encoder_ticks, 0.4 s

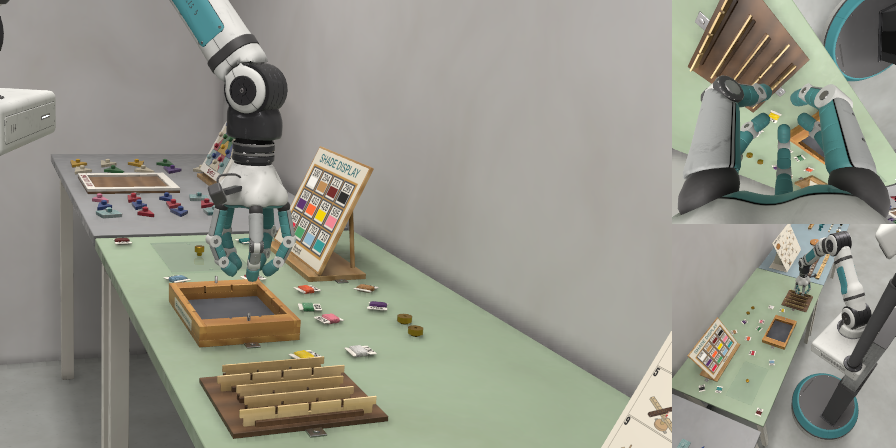R joints 25 42 99 0 40 -126, 558 -238 1044, 0 0 -100, -19 98 0, 44, tips 0 -37 146, 25 -9 147, 16 21 147, -16 21 147, -26 -9 147. Torso joints 878. Base. Camera 628 -1532 1394, 4 98 -21, 100 -3 6
2338,2521,3173,2045,2499,613,44,0,-37,146,25,-9,147,16,21,147,-16,21,147,-26,-9,147,878,0,0,2048

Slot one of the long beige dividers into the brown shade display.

2338,2589,3104,2048,2500,575,21,0,-23,144,11,-4,141,7,9,141,-7,9,141,-11,-4,141,878,0,0,2048
